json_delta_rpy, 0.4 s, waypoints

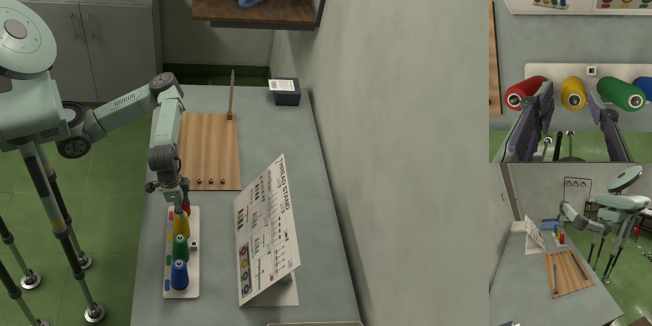R 493 -370 970, 20 -7 -98, -35 -94 0, 47. Base. Camera 230 -1210 2187, 33 58 -74, 91 -41 8

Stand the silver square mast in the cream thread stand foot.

{"arm": {"position": {"x": 99.9, "y": 124.0, "z": 22.2}, "rotation": {"roll": -0.4, "pitch": 0.2, "yaw": 23.9}, "grip": 0.30}, "base": {"forward": -0.1, "left": 0.1, "turn_left": 0.0}}
